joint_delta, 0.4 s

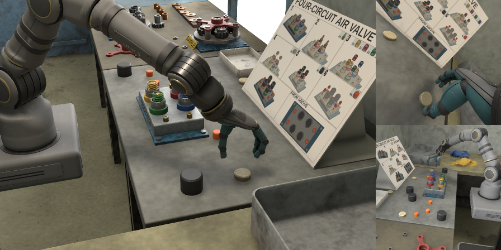R joints 43 31 1 87 33 35 -54, 503 -308 59, -1 1 -100, 98 -18 -1, 56, tips 12 5 105, 20 73 105, 6 73 105. Torso joints 509. Base. Camera 201 -1030 562, 22 84 -49, 96 -27 -2

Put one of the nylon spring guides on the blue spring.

R516539515488516475470501t500500500i500500500m500500500 B500500500
